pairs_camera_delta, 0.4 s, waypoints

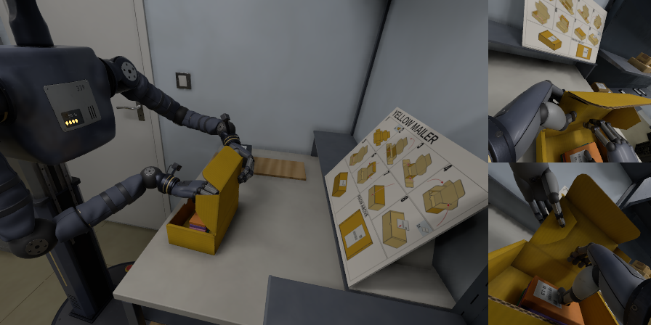R -99 144 747, 60 77 21, 75 -46 -48, 61, tips 15 9 121, 21 85 126, 4 86 125, -13 85 122, -27 88 109. L -25 46 765, -28 82 -50, -96 -20 20, 4, tips 16 -39 123, 21 -58 125, 4 -58 124, -12 -58 122, -27 -58 109. Base. Camera 564, 4 -88 -47

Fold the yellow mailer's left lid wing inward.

R: position x=+0 y=+7 z=+1 rotation rx=-0.3 ry=-0.1 rz=+0.3 grip=+13 thumb thumb_x=-1 thumb_y=-12 thumb_z=-1 index index_x=+0 index_y=+0 index_z=+0 middle middle_x=+0 middle_y=+0 middle_z=+0 ring ring_x=+0 ring_y=-1 ring_z=+0 | L: position x=-2 y=-2 z=+7 rotation rx=+0.6 ry=-1.3 rz=+1.6 grip=+4 thumb thumb_x=+0 thumb_y=+2 thumb_z=+0 index index_x=+0 index_y=-2 index_z=+0 middle middle_x=+0 middle_y=-2 middle_z=+0 ring ring_x=+0 ring_y=-2 ring_z=+0 little little_x=+0 little_y=-1 little_z=+0 | base forward=+0 left=+0 turn_left=+0.0
